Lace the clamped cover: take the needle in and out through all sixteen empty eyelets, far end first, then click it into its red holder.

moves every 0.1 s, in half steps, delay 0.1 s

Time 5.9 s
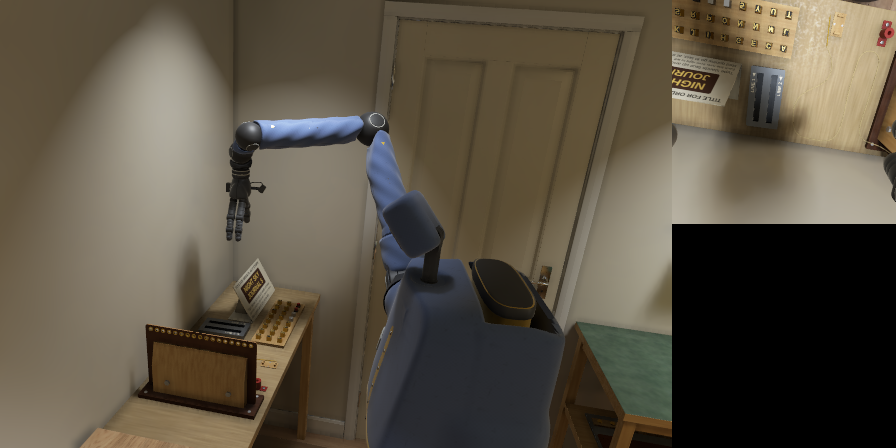C519 R428653662500600500492500400152t500408677i515590678m485590678e537563682

R503496497
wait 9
B500502498
B500509493
B499518487
B499526480
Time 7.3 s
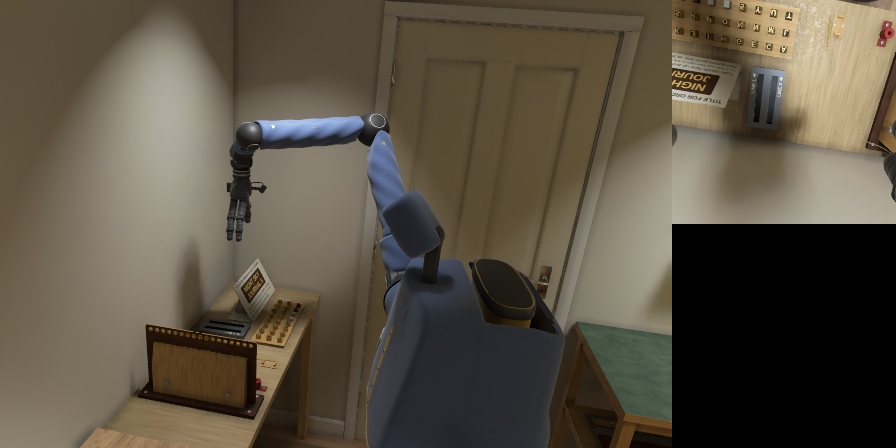C519 R429653662501600500491500400152t500408677i515590678m485590678e540563679

B499534474
B499542468
B499548463
B499555457
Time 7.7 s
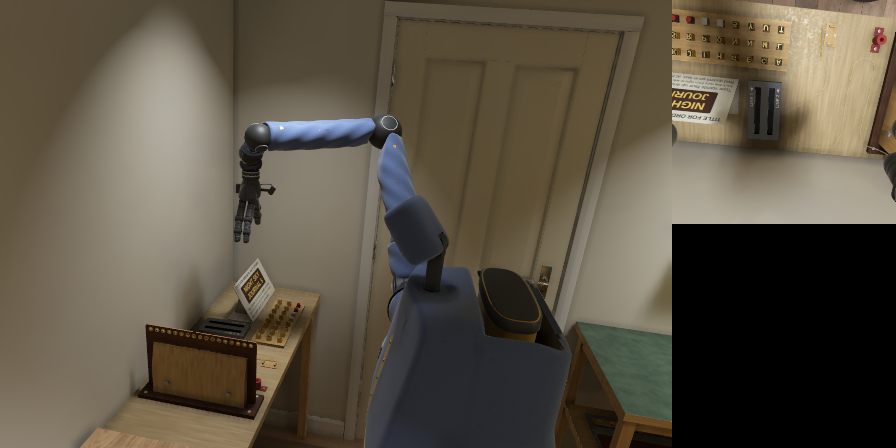C519 R440652658500600500483500402152t500408677i515590678m485590678e552562665

R500498498 B500561454
B500565451
B499568448
B499569447
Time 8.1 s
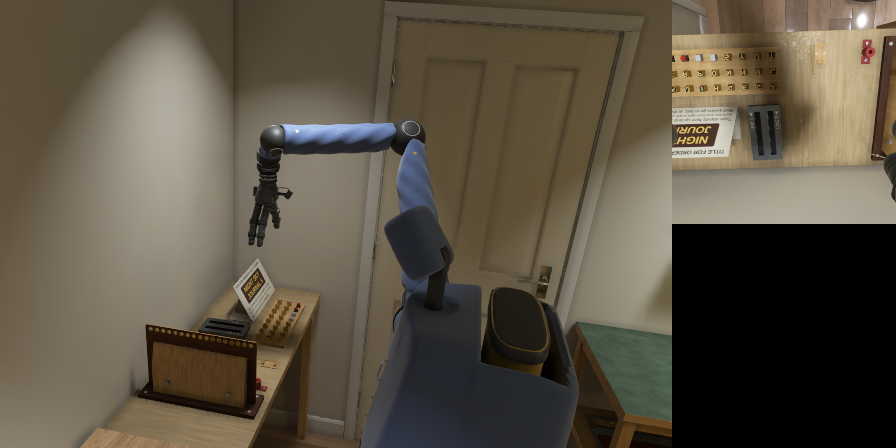C519 R456653650500600500469500405152t500408677i515590678m485590678e569563640

B500570446
B500569447
B500568448
B500566449
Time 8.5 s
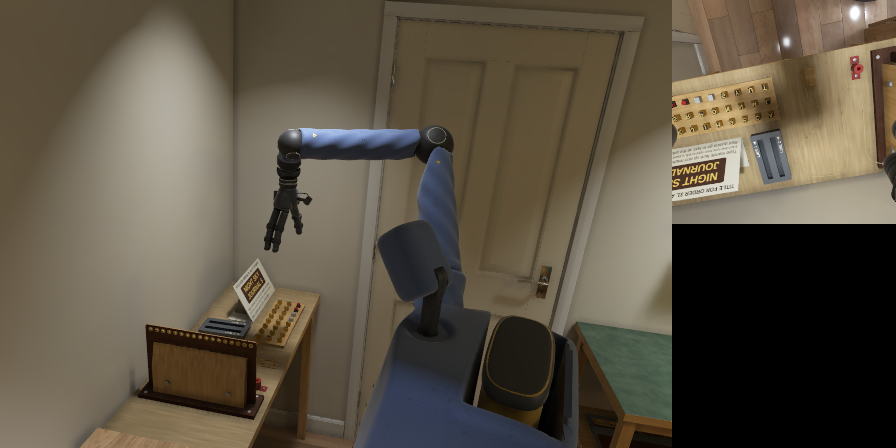C519 R473653639500600500454500411152t500408677i515590678m485590678e583563611

B499561453
B499558456
B499551462
B499544466
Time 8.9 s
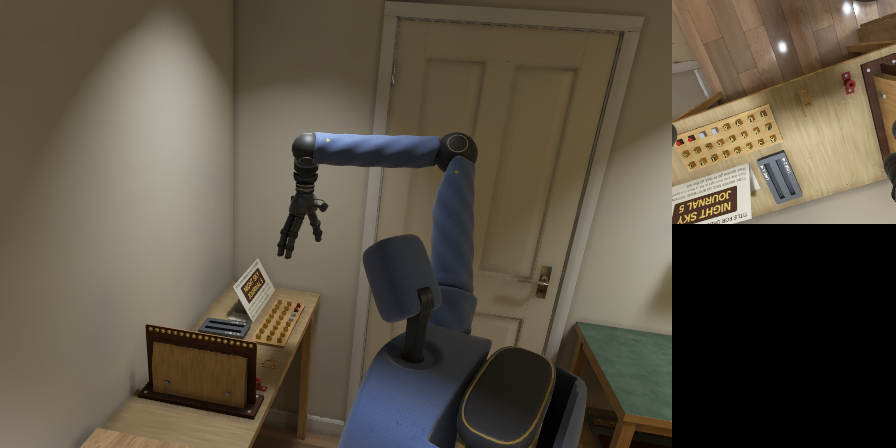C519 R486653627500600500442500419152t500408677i515590678m485590678e591563586

B499536472
B499529478
B500520485
B500511492
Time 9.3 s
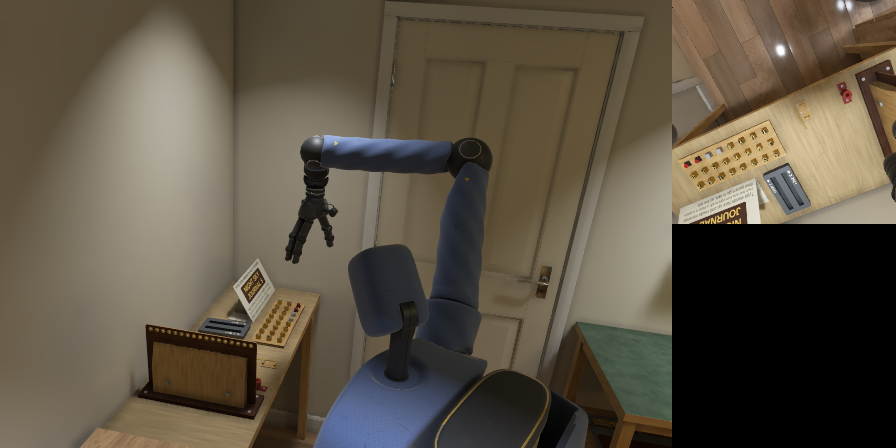C519 R493653620500600500436500423152t500408677i515590678m485590678e594563572

hold
hold
hold
hold
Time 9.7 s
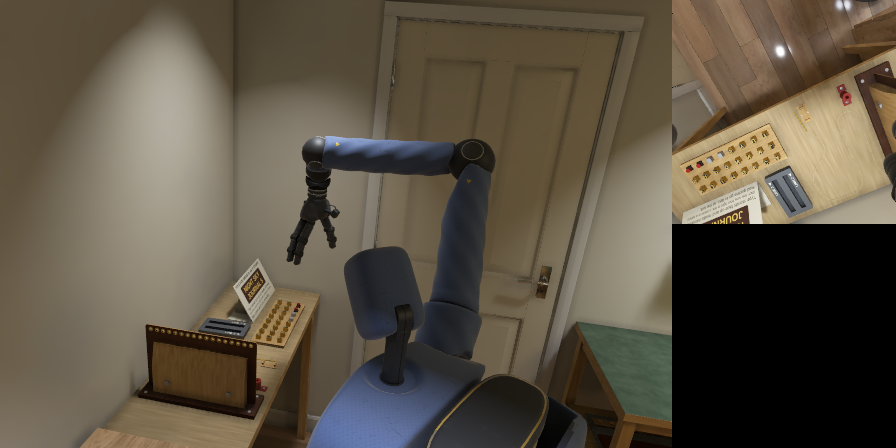C519 R494653620500600500435500424152t500408677i515590678m485590678e594563571

hold
hold
hold
hold
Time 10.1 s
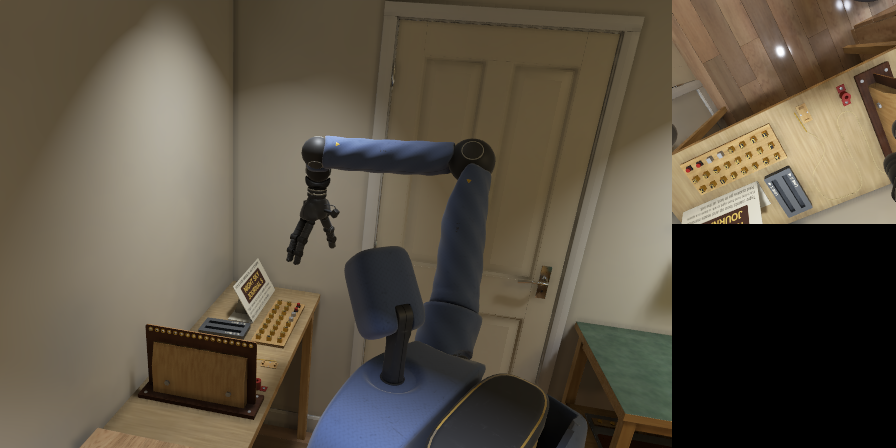C519 R493653619501600500435500424152t500408677i515590678m485590678e594563571

R501500496
R499512496e499518504
R499528496e497536503
R501542496e499548506
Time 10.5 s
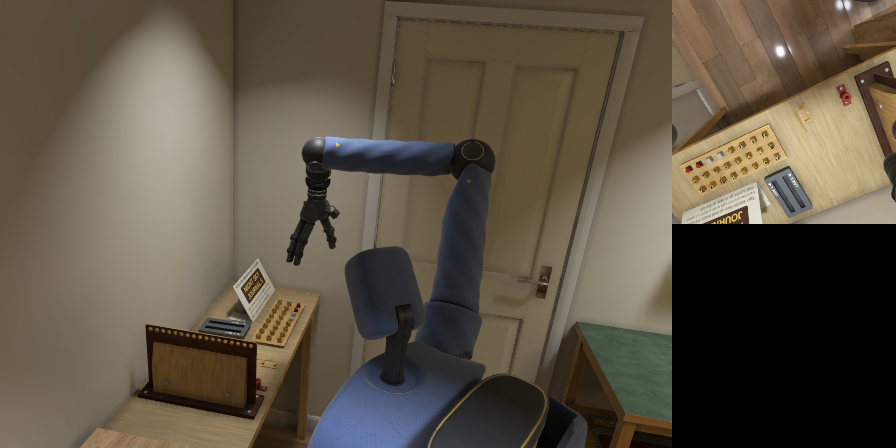C519 R493655619500600500435500424152t500408677i515590678m485590678e594566571

R500548498e502552509
R501548496e502550509
R501542496e500548506
R501536496e499544504
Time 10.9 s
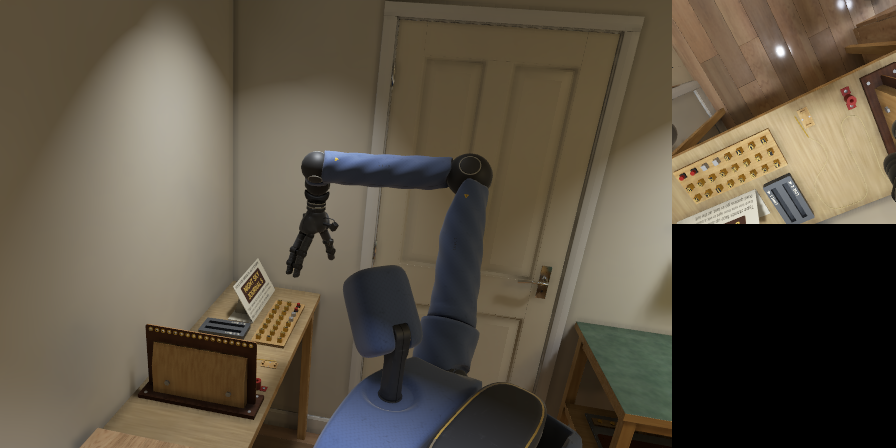C519 R494666619501600500435500424152t500408677i515590678m485590678e594576572

R499536496e499544504
R499528496e498540501
R501514496e496528499
R501500496
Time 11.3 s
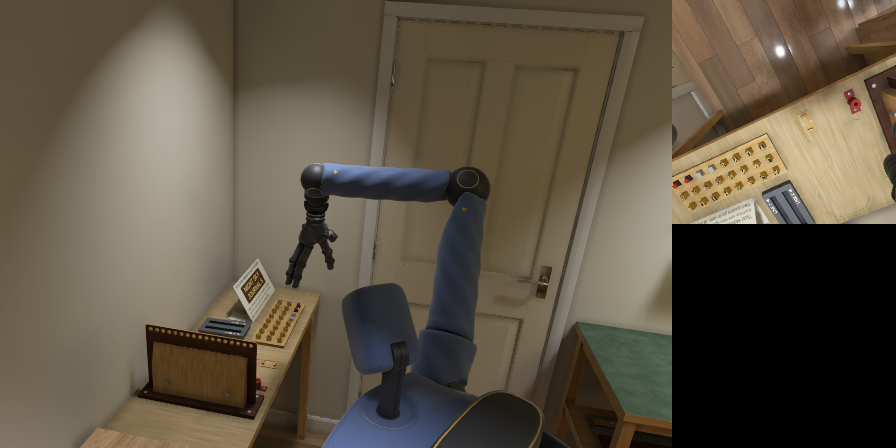C519 R493673619500600500435500424152t500408677i515590678m485590678e594583571

hold
hold
hold
R495502495500494500500t500502500i500498500m500498500e496498501
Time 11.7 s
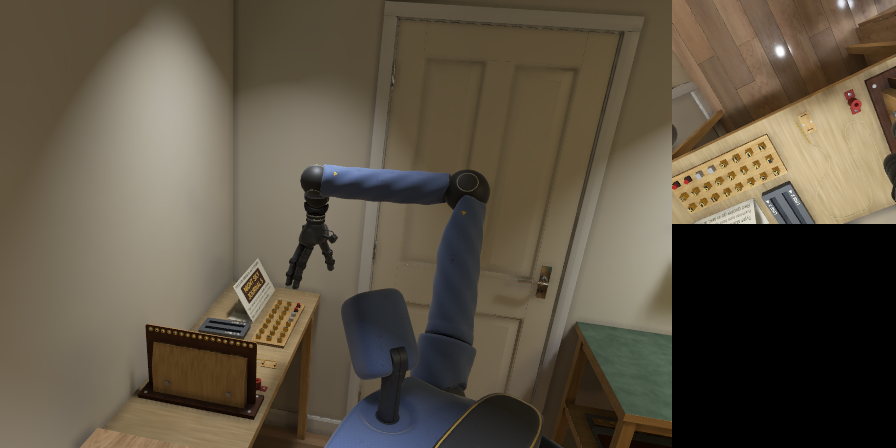C519 R494673619501600500435500424152t500408677i515590678m485590678e594583571

R490506491500488502500t500511500i500489500m500489500e495494497
R483510487500478502500t500512500i500488500m500488500
R477516484499470504500t500510499i500489499m500489499
R468526478499460506500t500508499i500490499m500490499
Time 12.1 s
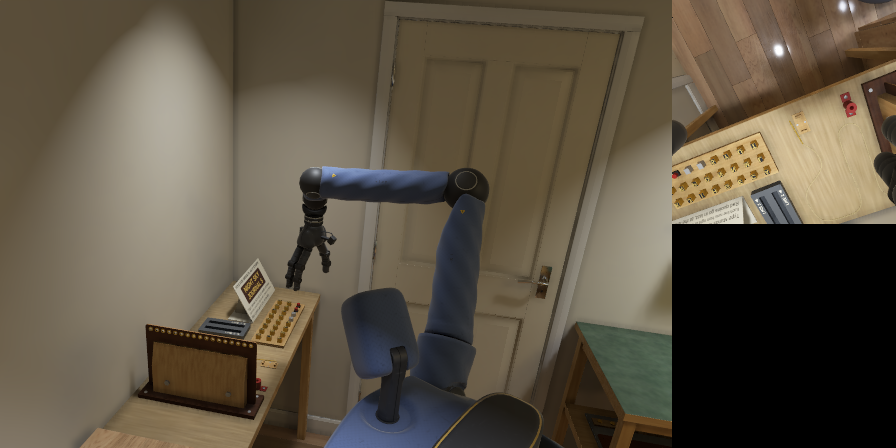C519 R491675617500600499445499416137t500419677i515579679m485579679e592582570

R465532475498450508500t500507500i500489500m500489500
R459532473498446508500t500506500i500488500m500488500
R455534472498444508500t500506500i500488500m500488500e485520525
R453536472498440508500t500507500i500488500m500488500e485532537
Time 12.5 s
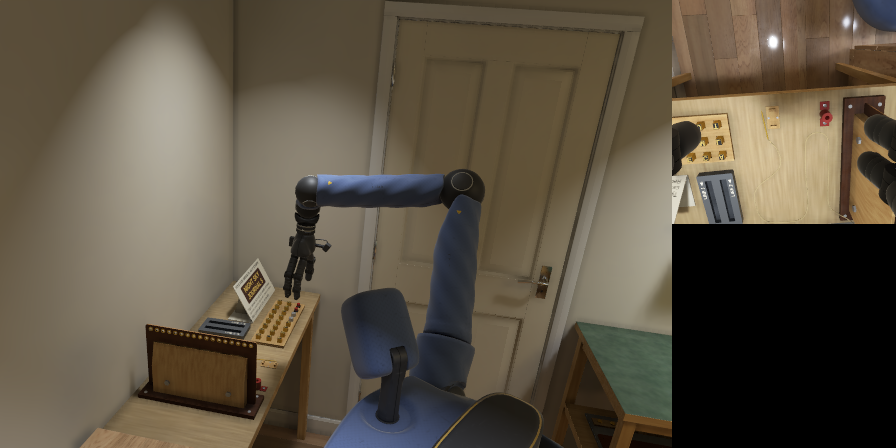C519 R482683613496600497480496402115t500428677i515565678m485565678e589584573

R453536472498440508500t500508500i500488500m500488500e486548554
R455536472498442510500t500509500i500488500m500488500e484542548
R457536473496442509500t500509500i500488496m500488496e477530533
R456536470496442507500t500509500i500488491m500488491e472536538
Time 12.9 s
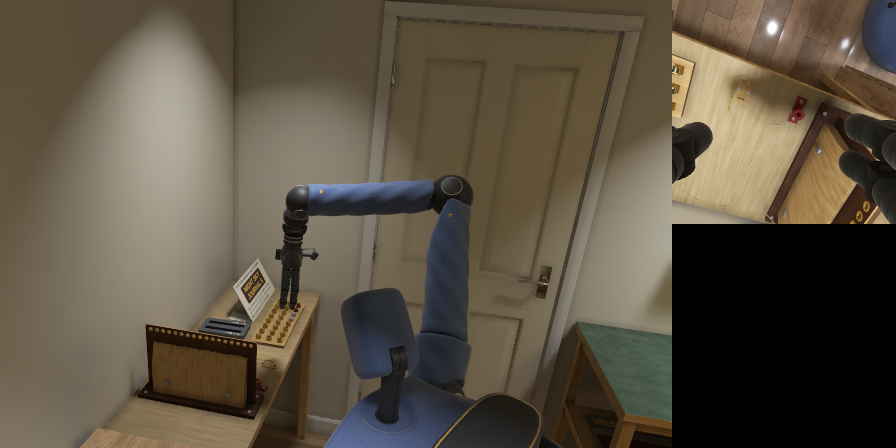C519 R472692607493599492525494403090t500438677i515550678m485550678e584591582

R453534472498444508500t500509500i500487484m500487484e469534535
R453538474498442508500t500509500i500488486m500488486e466536537
R455536472498442508500t500511494i500489491m500489491e462538536
R455536472498442508500t500512489i500490497m500490497e460532529
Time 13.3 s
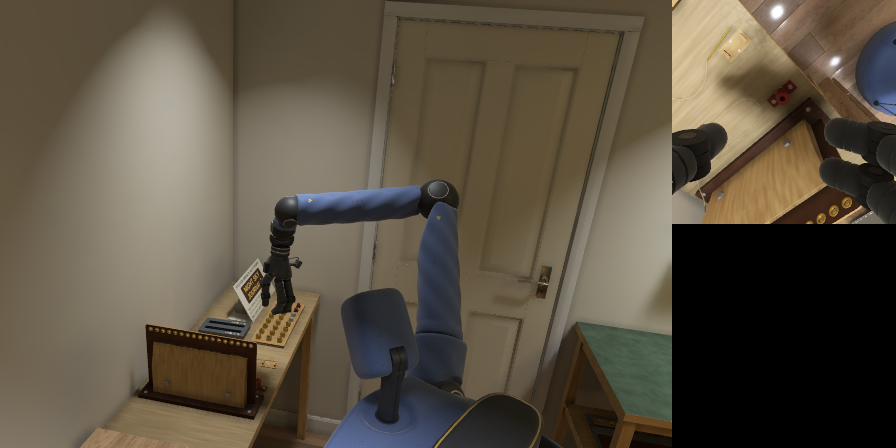C519 R462700601493599487564494424062t500449677i515533662m485533662e575598588

R455536472496442509500t500512485i500488499m500488499e457536531
R455534472496444507500t500513487i500488500m500488500e454532528
R459532475498448508500t500510492i500495500m500495500e454532526
R465526477498456508500t500507497i500495500m500495500e461534523
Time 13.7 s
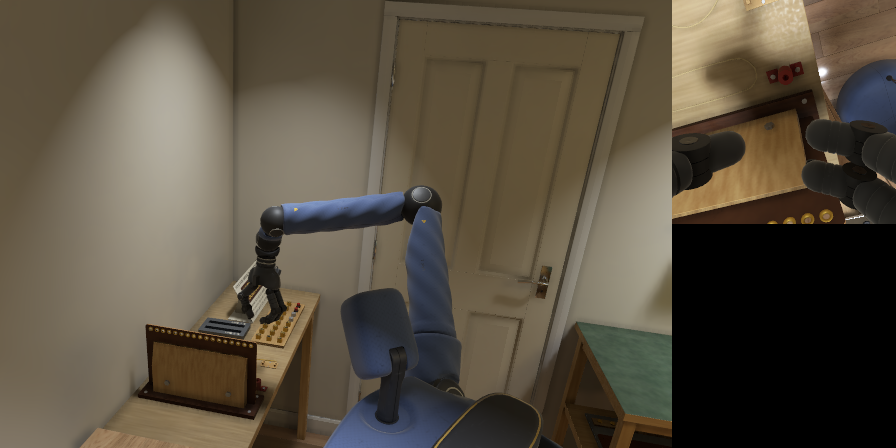C519 R452708596495598482591497458031t500466660i515520660m485520660e565603593

R474520481499466506500t500505500e467526517
R481514487499476504500t500505500i500498500m500498500
R486508490500484502500t500508500
hold
